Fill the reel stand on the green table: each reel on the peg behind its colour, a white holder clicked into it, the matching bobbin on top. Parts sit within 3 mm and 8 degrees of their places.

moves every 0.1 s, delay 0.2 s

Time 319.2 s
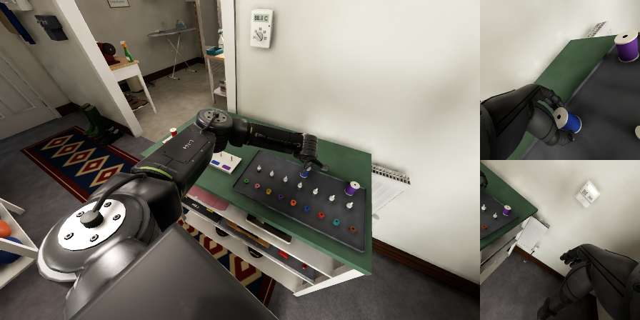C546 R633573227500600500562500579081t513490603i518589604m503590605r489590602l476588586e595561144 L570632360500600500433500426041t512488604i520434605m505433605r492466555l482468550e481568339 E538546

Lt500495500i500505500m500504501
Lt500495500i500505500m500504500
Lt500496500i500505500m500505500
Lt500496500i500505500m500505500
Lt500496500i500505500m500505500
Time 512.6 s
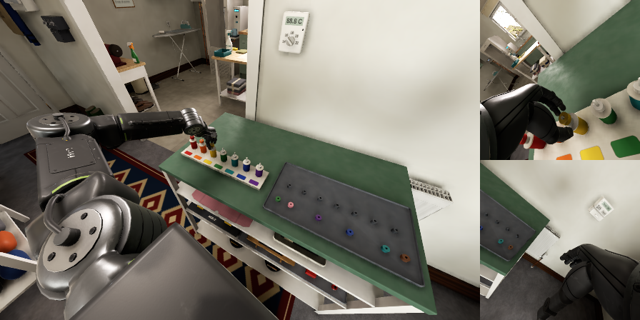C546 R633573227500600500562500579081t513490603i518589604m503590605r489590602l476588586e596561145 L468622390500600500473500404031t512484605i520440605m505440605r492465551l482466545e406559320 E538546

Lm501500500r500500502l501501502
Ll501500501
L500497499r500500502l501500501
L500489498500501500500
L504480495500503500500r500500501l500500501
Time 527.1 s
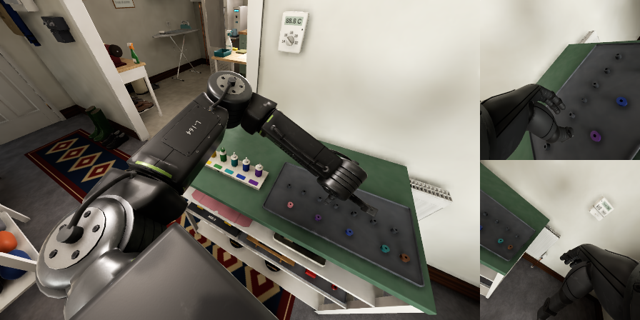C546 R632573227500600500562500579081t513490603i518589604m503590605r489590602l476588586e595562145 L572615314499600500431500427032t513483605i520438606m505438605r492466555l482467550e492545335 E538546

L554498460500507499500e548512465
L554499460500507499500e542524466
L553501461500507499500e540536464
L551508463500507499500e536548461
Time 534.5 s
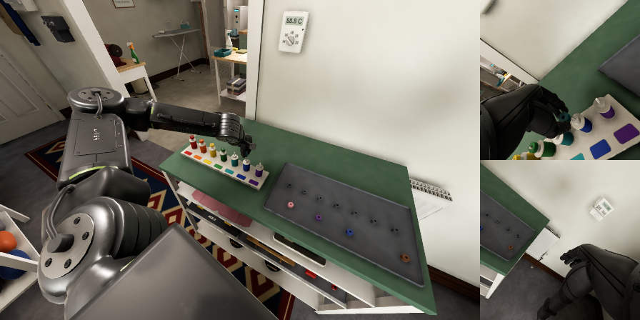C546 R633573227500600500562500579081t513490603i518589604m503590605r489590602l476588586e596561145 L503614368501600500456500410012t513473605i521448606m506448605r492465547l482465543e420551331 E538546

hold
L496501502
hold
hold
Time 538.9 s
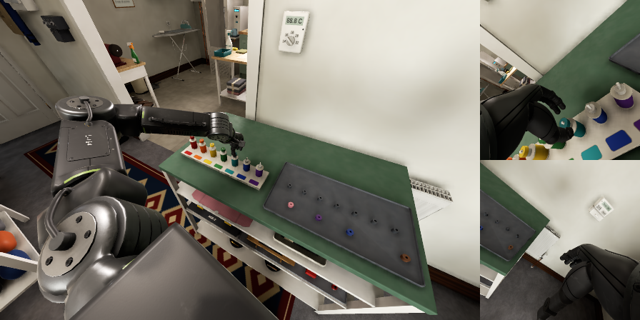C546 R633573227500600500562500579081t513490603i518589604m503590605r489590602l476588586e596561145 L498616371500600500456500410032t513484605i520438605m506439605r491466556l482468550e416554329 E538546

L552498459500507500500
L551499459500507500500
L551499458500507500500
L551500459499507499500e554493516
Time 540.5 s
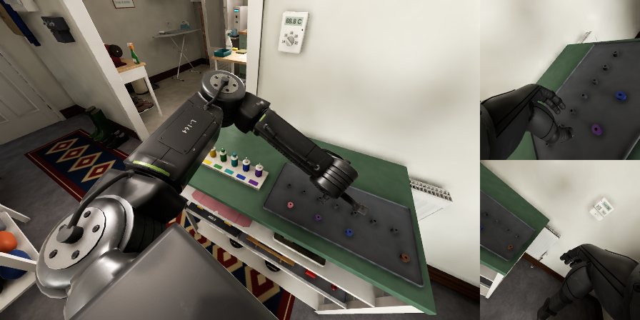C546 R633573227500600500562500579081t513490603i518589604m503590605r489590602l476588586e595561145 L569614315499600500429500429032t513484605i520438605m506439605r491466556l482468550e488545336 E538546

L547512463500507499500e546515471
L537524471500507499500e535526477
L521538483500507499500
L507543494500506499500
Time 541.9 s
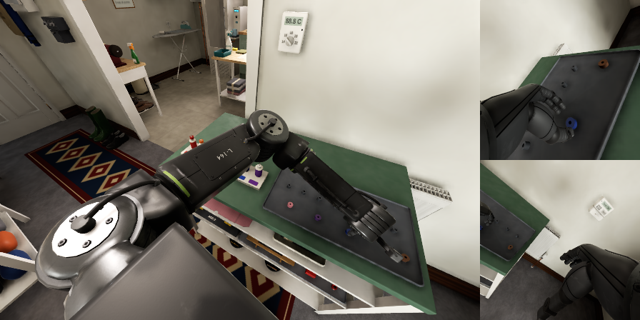C546 R632573227500600500562500579081t513490603i518589604m503590605r489590602l476588586e595561145 L590633298500600500419500441032t513484605i520438605m506439605r491466556l482468550e511560323 E538546

hold
hold
hold
hold
L499506500
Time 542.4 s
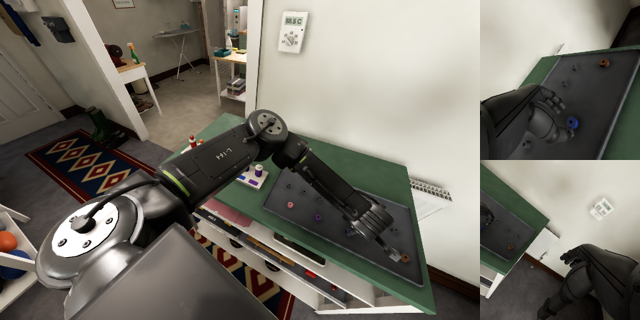C546 R632573227500600500562500579081t513490603i518589604m503590605r489590602l476588586e595561145 L590633299500600500419500441032t513484605i520438605m506439605r491466556l482468550e511560323 E538546

L499513500
L499517500
L498515500
L498509500
hold
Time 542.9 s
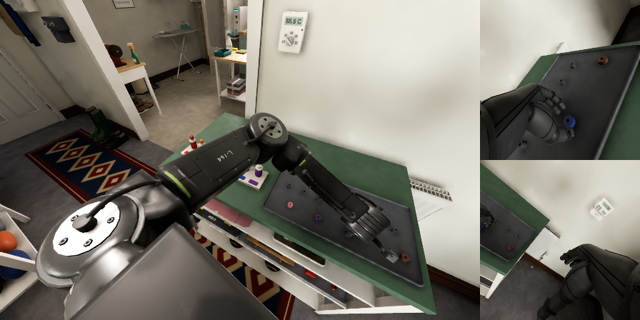C546 R632573227500600500562500579081t513490603i518589604m503590605r489590602l476588586e595561145 L590637299500600500419500441032t513484605i520438605m506439605r491466556l482468550e511563323 E538546

hold
hold
L499500500t500497500i500503500m500503500
Lt500495500i500505500m500505500
Lt500495500i500505500m500505500
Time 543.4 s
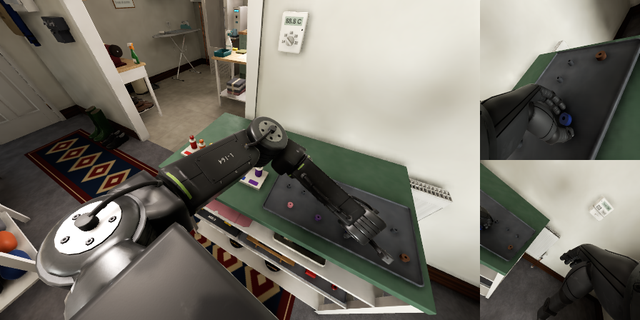C546 R632573227500600500562500579081t513490603i518589604m503590605r489590602l476588586e595561145 L590639299500600500419500441032t513483605i520438605m506439605r491466556l482468550e511565323 E538546

Lt500495500i500505500m500505500
Lt500496500i500505500m500505500
Lt500496500i500505500m500505500
Lt500496500i500505500m500505500
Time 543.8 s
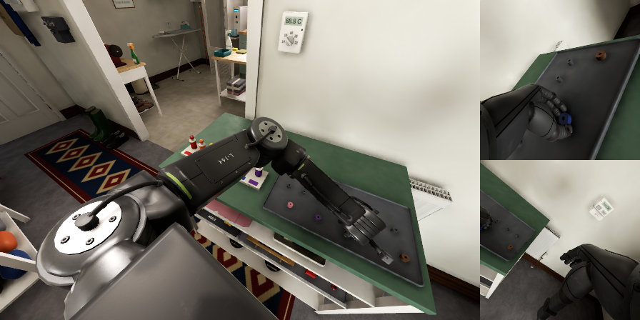C546 R632573227500600500562500579081t513490603i518589604m503590605r489590602l476588586e595561145 L590639299500600500419500441020t513478605i520444605m505445605r491466556l482468550e511565323 E538546

Lt500498500i500506500m500505500
Li500501500m500501500
Lt500493498i499502499m500502499r500500499
Lt501488497i499504498m499503498r500500497l501500498
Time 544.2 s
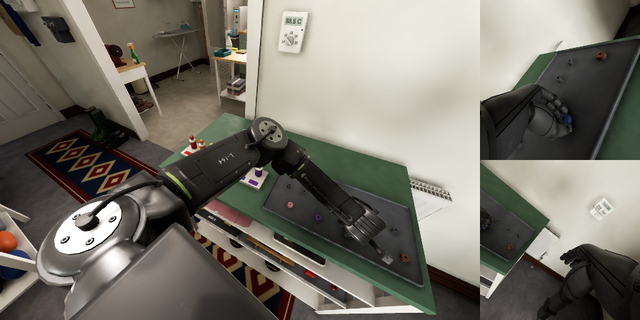C546 R632573227500600500562500579081t513490603i518589604m503590605r489590602l476588586e595561145 L590639299500600500419500441014t513477605i521449606m506449606r491466556l482468550e511565323 E538546

Lt501488496i499505498m499505497
L499498499t501488497i499507498m500506497
L499490499500499500500t501489497r500500498l501499498e501492500
L499479500500498500500r500500498e502485500
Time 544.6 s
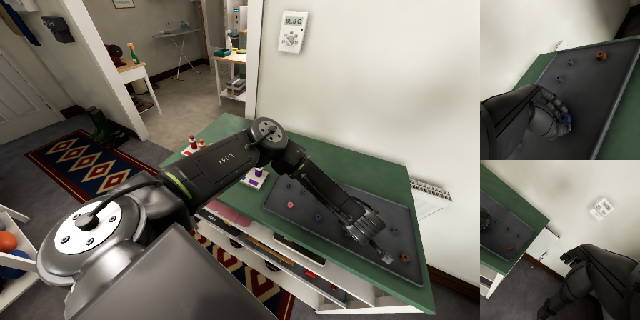C546 R632573227500600500562500579081t513490603i518589604m503590605r489590602l476588586e595561145 L590639299500600500419500441013t513474604i520448605m505449605r491466553l482468549e511565323 E538546

L498464500500496500500r500500498l501500498e500477502
L497452501500495500500m499505498r500500498l500500498e496472504
L492446505500494500500e491467507
L485448511500494500500r500500498l500500498
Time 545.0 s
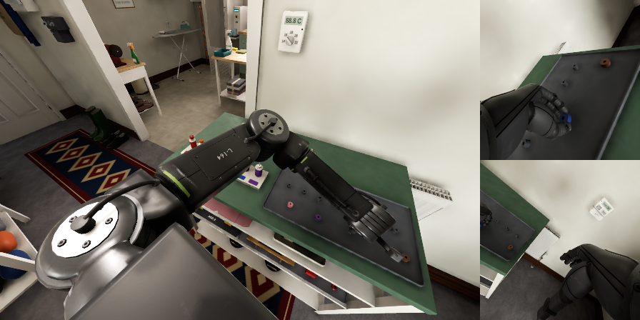C546 R632573227500600500562500579081t513490603i518589604m503590605r489590602l476588586e595561145 L590631299500600500421500439012t513474604i521449606m506450605r492466551l483467546e511560323 E538546

L472462521500494500500
L460477531500494500500e464481523
L451490539500493500500r500499498l500499499e458477523
L448497541500493501500e454478522
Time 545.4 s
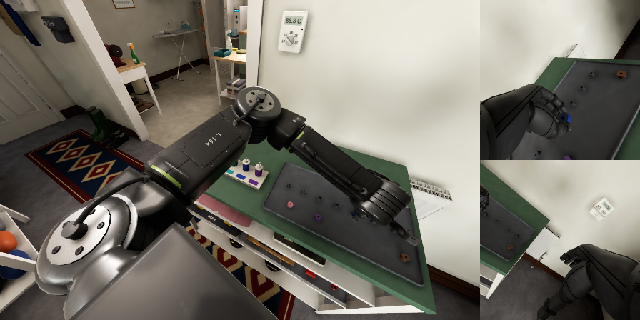C546 R632573227500600500562500579081t513490603i518589604m503590605r489590602l476588586e595561145 L584615304500600500425501433012t513474604i521449606m505450605r492467549l482467544e506550327 E538546

L447499541500493501500e452484520
L447500541500493501500e449493519
L447500541500493501500e446496517
L447500541500493501500e442499515
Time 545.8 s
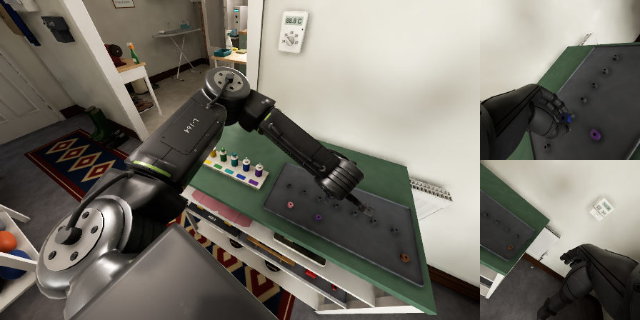C546 R632573227500600500562500579081t513490603i518589604m503590605r489590602l476588586e595561145 L567614317501600500431501428012t513474604i521449606m505450605r492466548l482466543e491543335 E538546

L447500541500493501500e442500511
L447500541500493501500e440506508
L447500541500493500500e438509504
L448500541500493500500e439509500
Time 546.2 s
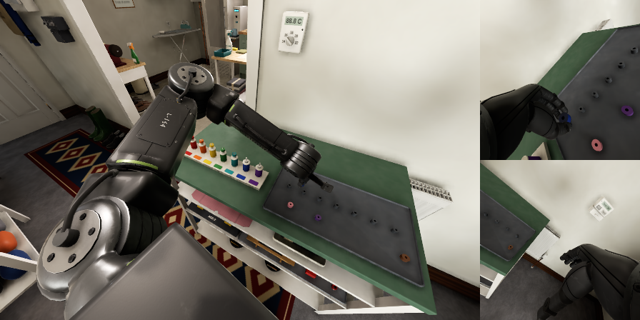C546 R633573227500600500562500579081t513490603i518589604m503590605r489590602l476588586e595561145 L550614332500600500437500422012t513474604i521449606m505450605r492466548l482466543e471542340 E538546

L448500541500493500500e443505495
L448500541500493501500i498507498m501504499r500499500l500499499
L448500540500493501500
L449500540500493501500
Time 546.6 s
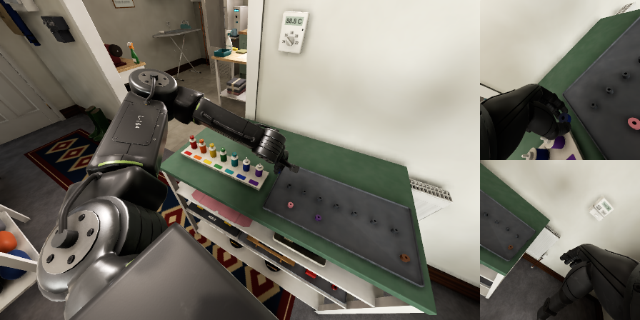C546 R633573227500600500562500579081t513490603i518589604m503590605r489590602l476588586e595561144 L534614344501600500443500418012t513474604i521449606m505450605r492466548l482466543e450545341 E538546

L451501538500494500500
L455502535500494500500r500499499
L464504528
L474505520501496500500
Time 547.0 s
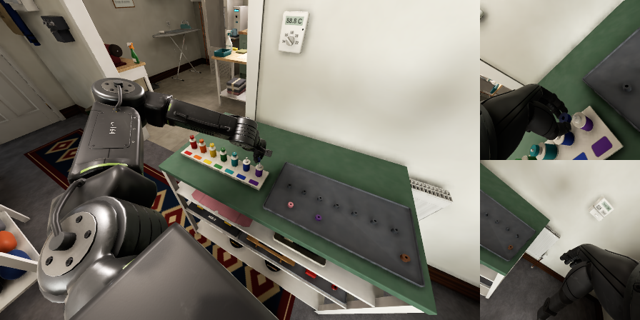C546 R633573227500600500562500579081t513490603i518589604m503590605r489590602l476588586e596561145 L515614360500600500450500413012t513474604i520449606m506449605r492465548l482465542e432548337 E538546

L485504511
hold
hold
L499499499500500501500
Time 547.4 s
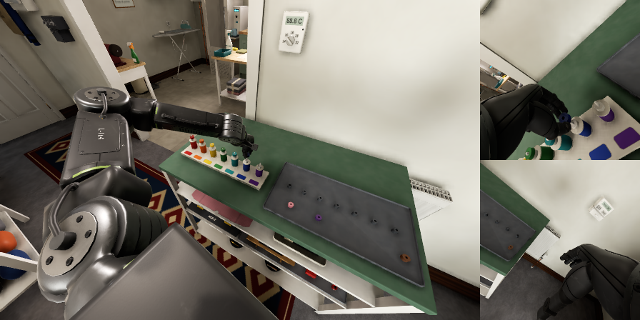C546 R633573227500600500562500579081t513490603i518589604m503590605r489590602l476588586e596561145 L507615367501600500454500411012t513474604i520449606m506449605r492464547l482465542e424551333 E538546

hold
hold
L499501499
L499503499
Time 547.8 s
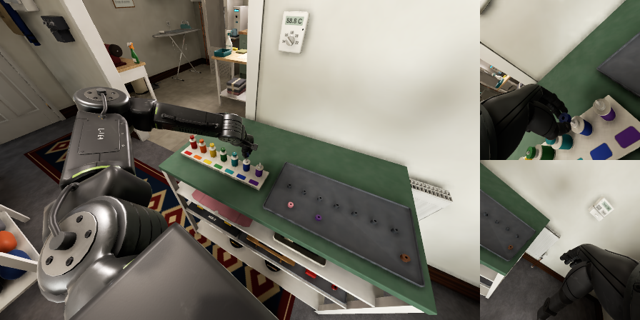C546 R633573227500600500562500579081t513490603i518589604m503590605r489590602l476588586e596561145 L507615367500600500454500411012t513474604i520449606m506449605r492464547l482465542e423551333 E538546

hold
hold
hold
hold
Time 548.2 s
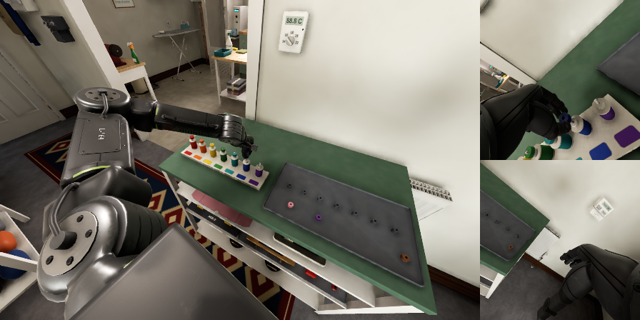C546 R633573227500600500562500579081t513490603i518589604m503590605r489590602l476588586e596561145 L507616367499600500454500411012t513474604i520449606m506449605r492464547l482465542e424551333 E538546

hold
L500500499
L500500498
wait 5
L500502500
L500505500
L499510500
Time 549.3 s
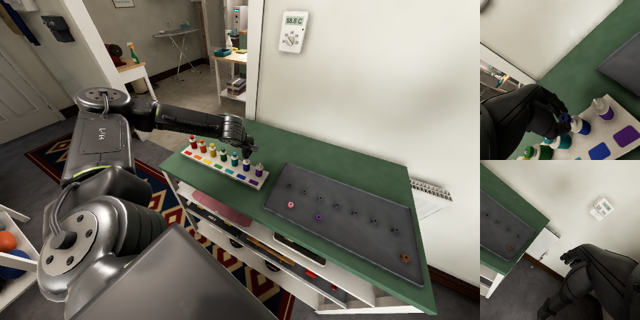C546 R633573227500600500562500579081t513490603i518589604m503590605r489590602l476588586e596561145 L507617367500600500454500411012t513474604i520449606m506449605r492464547l482465542e424551333 E538546

L499512499
L499512499
L499510499
hold
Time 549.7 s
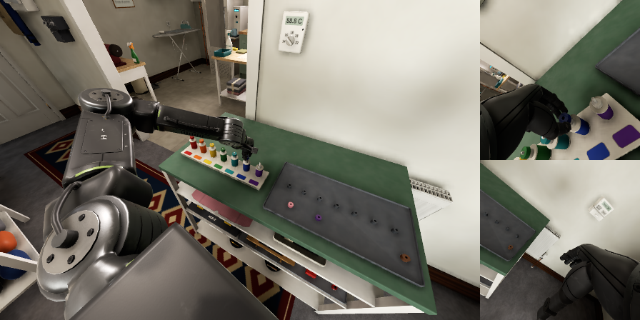C546 R633573227500600500562500579081t513490603i518589604m503590605r489590602l476588586e596561145 L507619367500600500454500411012t513474604i520449606m506449605r492464547l482465542e424552334 E538546

hold
hold
Lt501495499i499504499m500502499
Lt500501500i500501500m500501500
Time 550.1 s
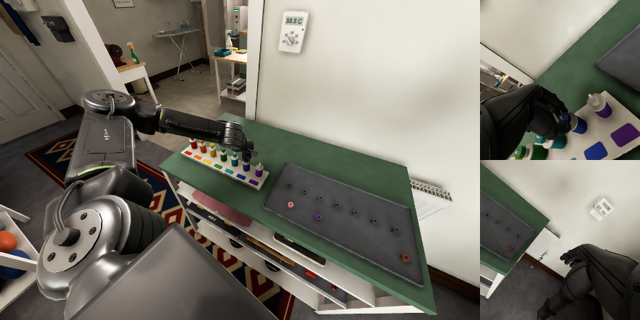C546 R633573227500600500562500579081t513490603i518589604m503590605r489590602l476588586e596561145 L507622367500600500454500411012t513474604i520449606m506449605r492464547l482465542e425553334 E538546

Li500499500m500499500
Lt500501500i500498500m500498500
Lt500502500i500497500m500497500
Lt500503500i500497500m500496500
Lt500508500i500491500m500490500r500500502l500502502
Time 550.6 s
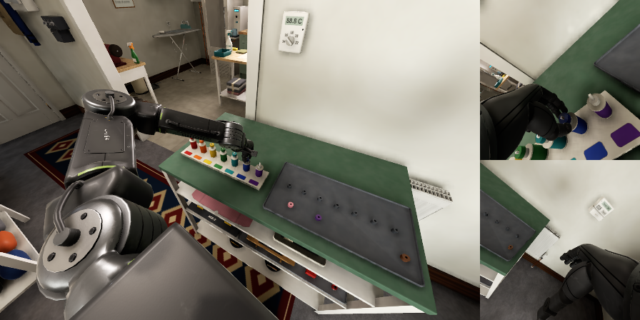C546 R633573227500600500562500579081t513490603i518589604m503590605r489590602l476588586e596561145 L507622367500600500454500411015t513476605i520448606m506449605r492464547l482465542e425553334 E538546

Lt500506500r500501503l500502504
Lt500504500m500494500r500502506l500501503
Lt500501500i499499500r500501503l501500505
Ll501500504
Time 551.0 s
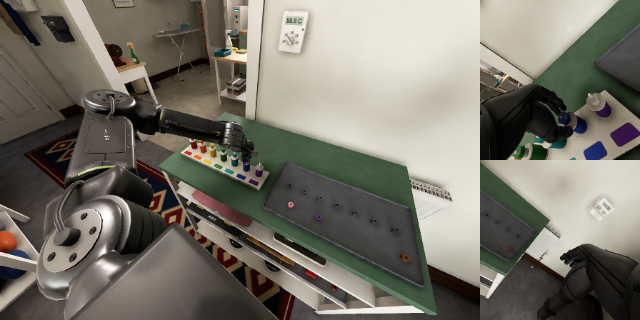C546 R633573227500600500562500579081t513490603i518589604m503590605r489590602l476588586e596561145 L507622367500600500454500411030t513482605i520440606m506440605r492464548l482467544e425553334 E538546

Lr500500502
hold
L499499500l500500501
L500493499r500500502
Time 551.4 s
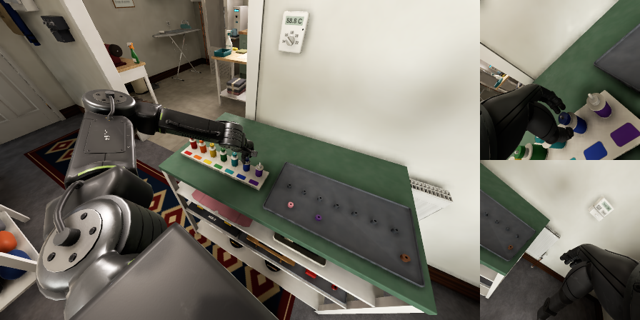C546 R633573227500600500562500579081t513490603i518589604m503590605r489590602l476588586e596561145 L507622367500600500454500411032t513483605i520439606m506438605r492466553l482467549e425553334 E538546

L502484498500502499500
L510479490500503499500
L524479477500505500500r500500501e516488507
L537485465500506500500e532486513
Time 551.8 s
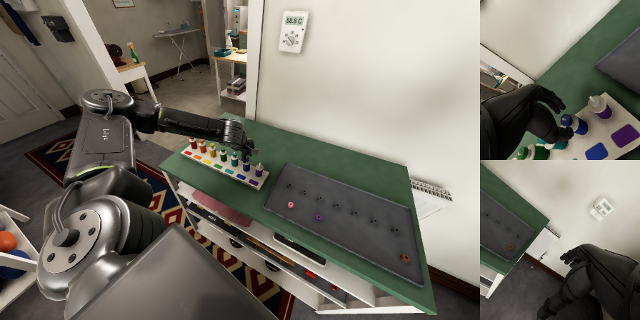C546 R633573227500600500562500579081t513490603i518589604m503590605r489590602l476588586e596561145 L507619366500600500453500412032t513483605i519439606m506438605r492466555l482467550e425552334 E538546

L547491458500506500500e543485517
L550496454500507500500e551490516
L551498453500507500500e554492515
L551500453500507500500e559494512
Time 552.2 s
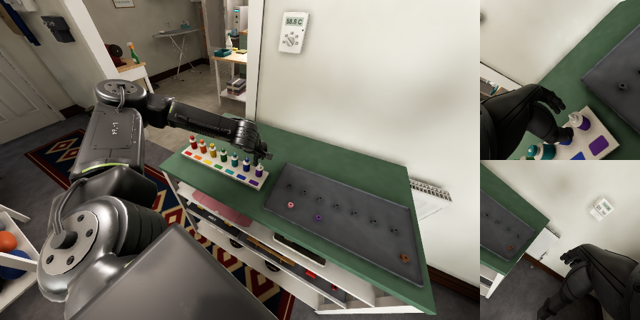C546 R633574227500600500562500579081t513490603i518589604m503590605r489590602l476588586e596561145 L520615355500600501448500415032t513483605i519439606m506438605r492466555l482467550e433549337 E538546

L551500453499507500500e560494509
L551500453499507499500e564498504
L550500453499507499500e562497500
L550499453500507499500
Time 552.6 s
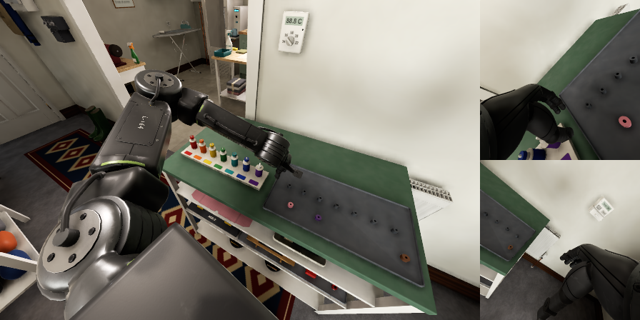C546 R633573227500600500562500579081t513490603i518589604m503590605r489590602l476588586e596561145 L536614341499600501441500419032t513483605i519439606m506438605r492466555l482467550e453546341 E538546

L551499453500507499500e563498491
L550503453500507500500e565494485
L549509455500507500500e563497481
L539522464500507499500e552507482
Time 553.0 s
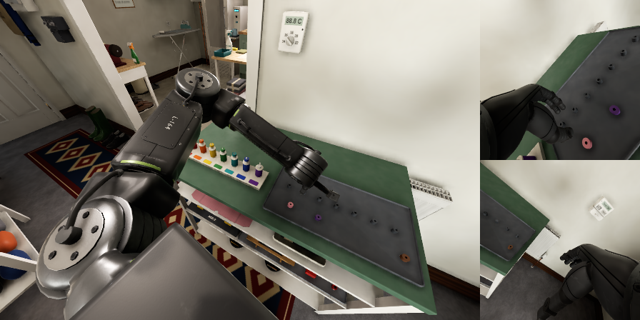C546 R633573227500600500562500579081t513490603i518589604m503590605r489590602l476588586e595561145 L556614323500600500434500425032t513483605i519439606m506438605r492466555l482467550e474545340 E538546

L523538478500507499500e535523488
L508546491500506499500e518529495
L500542499500505499500e506532500
L497529501e500526502
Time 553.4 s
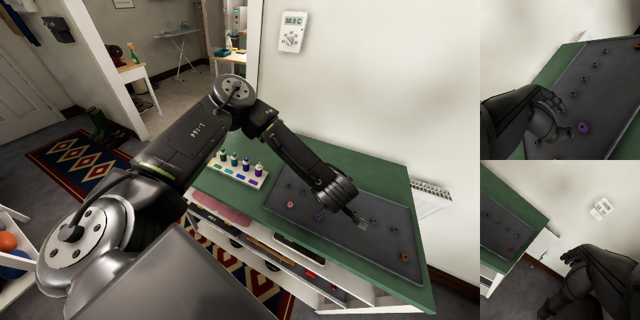C546 R632573227500600500562500579081t513490603i518589604m503590605r489590602l476588586e595561145 L568623311499600501428500430032t513483605i519439606m506438605r492466555l482467550e493546335 E538546

L498515501
L498505500
hold
hold
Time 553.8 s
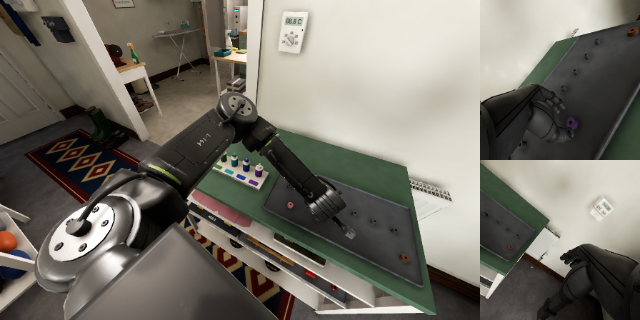C546 R632574227500600500562500579081t513490603i518589604m503590605r489590602l476588586e595561144 L569633311500600500426500433032t513483605i519439606m506438605r492466555l482467550e495556334 E538546

hold
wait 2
L498499501
hold
hold
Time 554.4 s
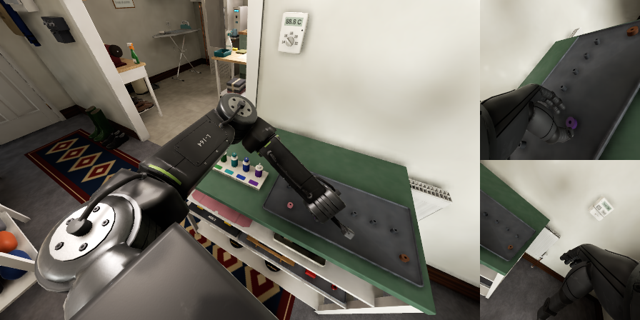C546 R632574227500600500562500579081t513490603i518589604m503590605r489590602l476588586e595561144 L568634311500600500426500433032t513483605i519439606m506438605r492466555l482467550e495556335 E538546

hold
L499506500
L499513500
L499517500
L498515499
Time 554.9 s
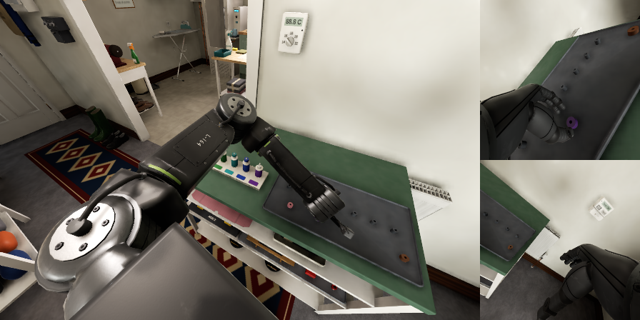C546 R632574227500600500562500579081t513490603i518589604m503590605r489590602l476588586e595561145 L568634311500600501426500433032t513483605i519439606m506438605r492466555l482467550e494557335 E538546

L498509500
hold
L499501500
hold
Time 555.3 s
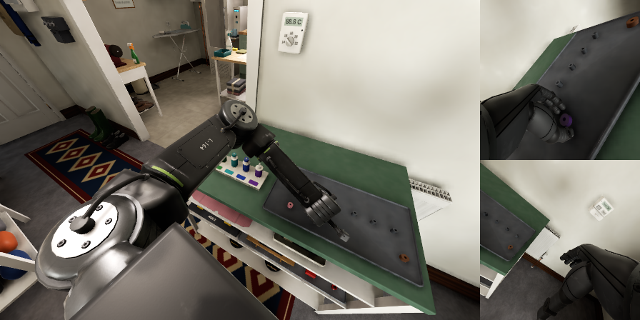C546 R632574227500600500562500579081t513490603i518589604m503590605r489590602l476588586e595561145 L568639311500600500426500433032t513483605i519439606m506438605r492466555l482467550e495560334 E538546

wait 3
Lt500494500i500507500m500505500
hold
Li500508499m500505500
Lt500495500i500508499m500506500
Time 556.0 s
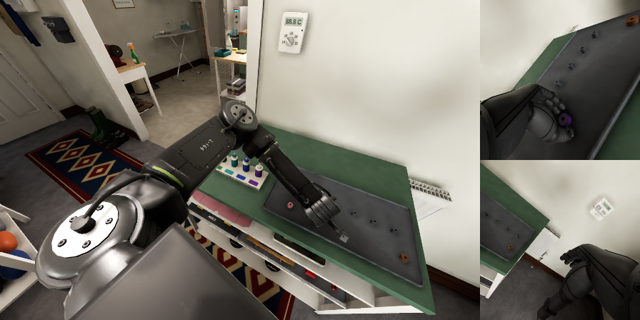C546 R632574227500600500562500579081t513490603i518589604m503590605r489590602l476588586e595561145 L568640311500600500426500433030t513483605i520440606m506439605r492466555l482467550e495561334 E538546

Lt500495500i500507500m500505500
Lm500506500
Lt500501500i500499500m500506500
Li500499499m500506500
